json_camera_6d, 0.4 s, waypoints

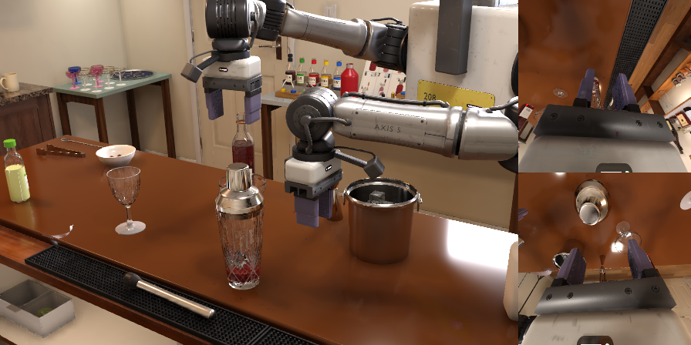R -46 -109 1109, 4 93 36, -87 -14 46, 68. L 92 69 1003, 4 93 36, -59 31 -75, 32. Base. Camera 629, -4 -93 -36
{"right": {"position": [-0.046, -0.109, 1.109], "rotation": [-0.485, 0.332, -0.809, -0.874, -0.144, 0.464], "gripper": 0.068}, "left": {"position": [0.092, 0.069, 1.003], "rotation": [0.806, 0.182, -0.563, -0.591, 0.308, -0.746], "gripper": 0.032}, "base": [0.000, 0.000, 0.000]}

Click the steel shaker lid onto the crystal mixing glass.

{"done": true}
